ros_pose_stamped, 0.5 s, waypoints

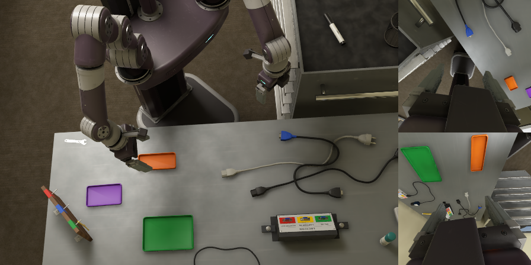R 311 -374 256, 31 29 -90, -79 61 -8, 94. L 453 44 260, 0 0 -100, 0 -100 0, 94. Base. Camera 875 -549 1644, -32 22 -92, 72 69 -9
right_pose: {position: {x: 0.3105, y: -0.3735, z: 0.2562}, orientation: {x: -0.435, y: 0.873, z: 0.062, w: 0.211}}
right_gripper: {position: 0.0940}
left_pose: {position: {x: 0.4526, y: 0.0442, z: 0.2599}, orientation: {x: -1.000, y: 0.000, z: 0.001, w: 0.001}}
left_gripper: {position: 0.0940}
base: {forward: 0.0000, left: 0.0000, turn_left: 0.000}

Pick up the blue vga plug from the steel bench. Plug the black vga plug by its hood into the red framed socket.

right_pose: {position: {x: 0.3104, y: -0.3739, z: 0.2561}, orientation: {x: -0.435, y: 0.873, z: 0.061, w: 0.211}}
left_pose: {position: {x: 0.4524, y: 0.0438, z: 0.2600}, orientation: {x: -1.000, y: 0.000, z: 0.001, w: 0.001}}
base: {forward: 0.1111, left: -0.0246, turn_left: -0.154}
